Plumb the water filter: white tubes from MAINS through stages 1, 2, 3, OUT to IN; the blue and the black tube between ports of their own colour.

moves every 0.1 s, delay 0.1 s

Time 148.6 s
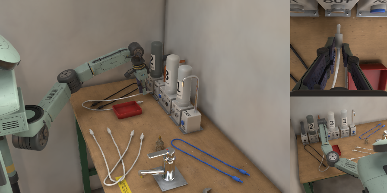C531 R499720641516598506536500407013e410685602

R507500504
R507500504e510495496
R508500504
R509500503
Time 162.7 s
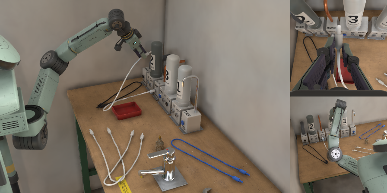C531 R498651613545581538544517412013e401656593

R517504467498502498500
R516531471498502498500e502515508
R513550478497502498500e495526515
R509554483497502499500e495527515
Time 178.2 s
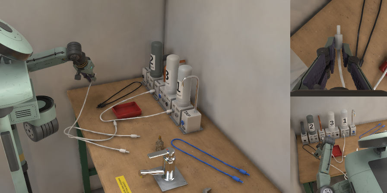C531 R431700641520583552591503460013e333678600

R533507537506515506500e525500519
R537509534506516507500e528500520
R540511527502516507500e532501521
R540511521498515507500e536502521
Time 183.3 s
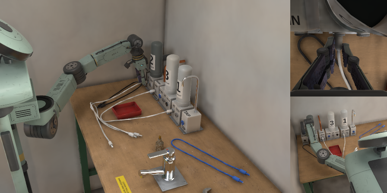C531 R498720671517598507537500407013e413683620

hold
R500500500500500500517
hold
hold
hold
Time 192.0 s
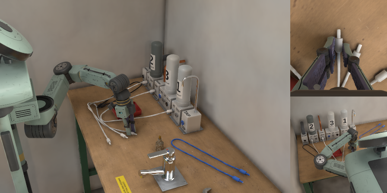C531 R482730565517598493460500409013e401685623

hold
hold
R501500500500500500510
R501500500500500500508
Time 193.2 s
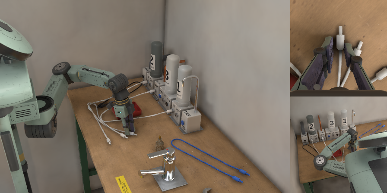C531 R481730566517598493460501409021e399685623

R500501500500500500479
hold
hold
hold
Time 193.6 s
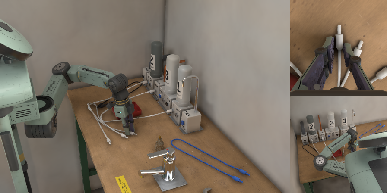C531 R481730566517598493460501409015e399685623

hold
hold
hold
hold
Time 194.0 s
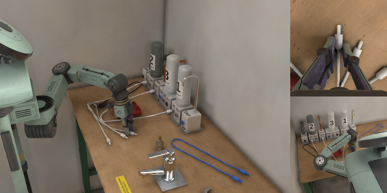C531 R481730566517598493460501409013e399685623

hold
hold
R501491498
R504480496500499500500
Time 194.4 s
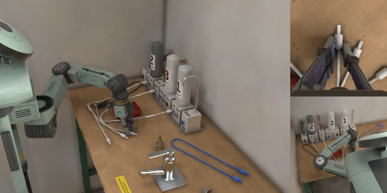C531 R481730566517598493460501409013e399685623

R512471490502495497500
R520467483503491494500e520469490
R526471479503489490500
R527478480503488487500
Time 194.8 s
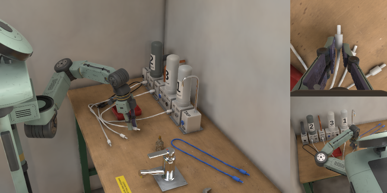C531 R485720562521598497466504406013e404678621

R528485484502487486500
R528488487500486486500
R530492492498485487500
R531494499496485490500e517502496
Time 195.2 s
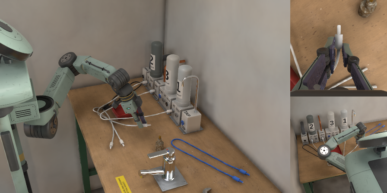C531 R496712555538592505485511402013e411669617

R531498510494485497500e522513498
R528501518493485504500e521512498
R524504526493485509500
R519505530495486512500
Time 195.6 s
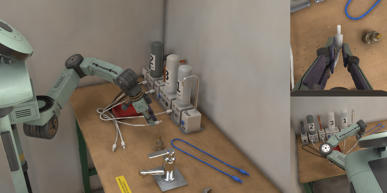C531 R509711558541591507507504400013e419672615

R516508533495486513500
R517510535496486512500
R519513535497488509500
R520514532498489506500e514505495
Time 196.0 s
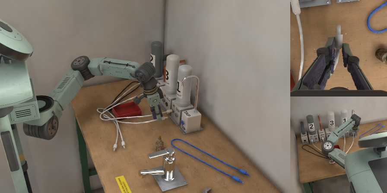C531 R517715573521598506529500404013e428674612

R518512522499493503500e510503496
R513508512
R507504504
hold
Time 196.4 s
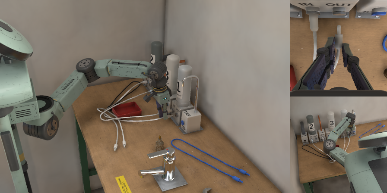C531 R524720581516598506537500407013e432675611

hold
hold
R503500501
R506500502
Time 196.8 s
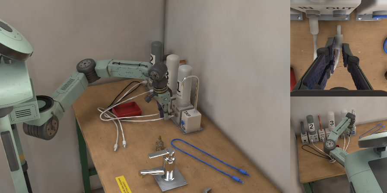C531 R524720581517598506536500407013e432675611

R508500502
R508500502501500499500
R508500503
R509500504
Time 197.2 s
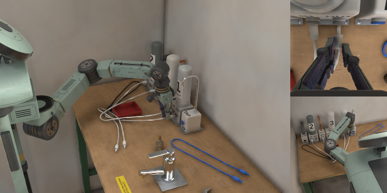C531 R527720582517598507536500407013e434676610

R509500504500500499500
R510500504500500498500
R511501505501500497500
R511501505501500496500
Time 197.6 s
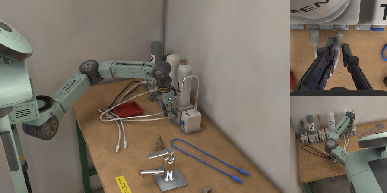C531 R529720583517598506536500407013e436676609

R514501506502499495500
R517501508
hold
R512501505
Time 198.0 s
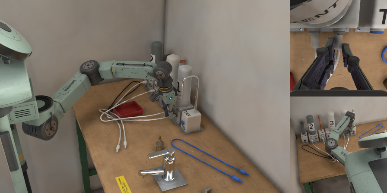C531 R531720583517598507536500407013e437677608

R506501503501500497500
R502500501500500499500e496497501
R498500499499500500500
R496500498
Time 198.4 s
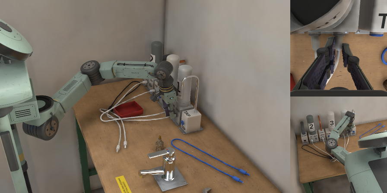C531 R531720584517598507536500407013e437676609

R496500498500500501500
hold
hold
R500499500500500500500
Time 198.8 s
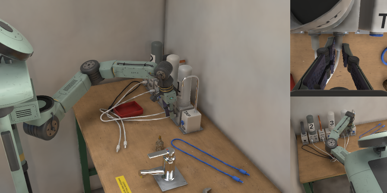C531 R531720584518598507537500407013e436676609

hold
hold
hold
R499499499500500500517
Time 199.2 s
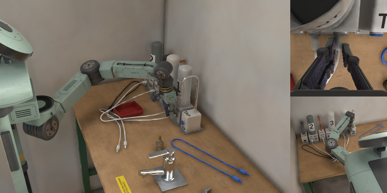C531 R531720584518598507537500407013e436676609

hold
hold
hold
R500501501
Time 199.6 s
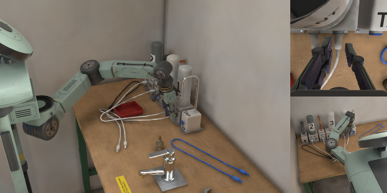C531 R531719583518598507537500407030e436676609

hold
R499500500
R494494497500501501500
R487486493
R482482490501506499500
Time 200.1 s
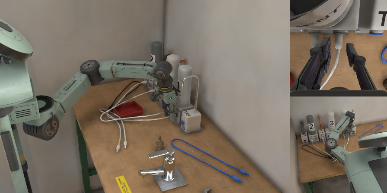C531 R530718583517598507536500407030e435675609

R479483488502512497500
R480488488504516494500e477495510
R483493489506515491500e473498512
R485497490508514488500e472500512
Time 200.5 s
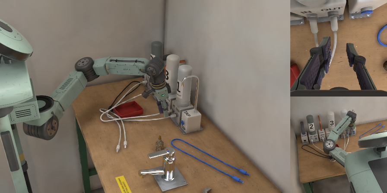C531 R522712578525597508520503402030e426673613

R486498491508514487500e472501511
R486499491509513488500e473502510
R486499490510512489500
R484500489510513490500
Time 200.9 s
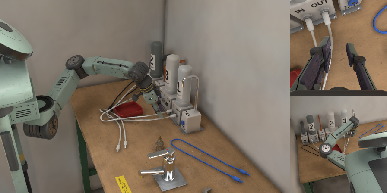C531 R516711575541590513505512401030e417673616

R483500488511515493500
R482500487510516497500
R481500486510517501500
R480499486509517503500e490495500
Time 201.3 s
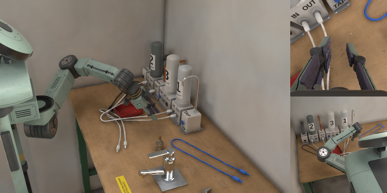C531 R509711570554583516487527405030e409674619

R480499486510517504500e492493499
R481500486510517504500e493494499
R481501486509517504500e494497500
R480501486509518504500e493498500
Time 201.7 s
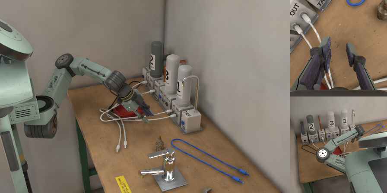C531 R501711564554583515463539416030e405672619

R480501486509517504500e494498500
R481503486509517504500e495499500
R481503485509518504500e496499500
R482503486507518506500
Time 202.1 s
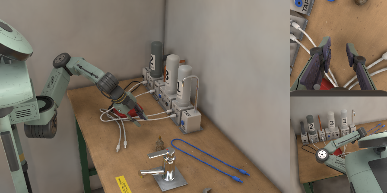C531 R492712557553584512440547436030e402671619

R483502488505517509500
R486502490501515512500
R490502492499513515500
R492502493497513516500
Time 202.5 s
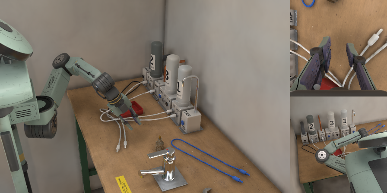C531 R486712553546589507423543453030e403672619

R492503493496513516500
R493503494495512515500
R493504494495512515500e515506499
R494504495495513514500e515507499
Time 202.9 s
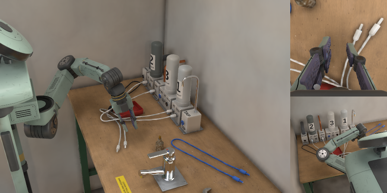C531 R483713550525597496408522467030e409675619

R494504495494514513500e515510499
R493506495495515510500
R492508494496515507500
R493510495498511503500
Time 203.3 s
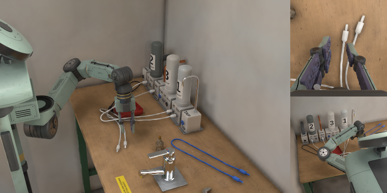C531 R480715548505599485401503485030e415679619

R495511496498506501500
R497509498
R499504499500501500500
hold
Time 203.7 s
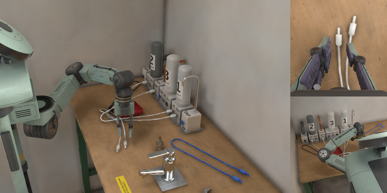C531 R478719547501598482400500496030e416684620

hold
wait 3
R501500501
hold
hold
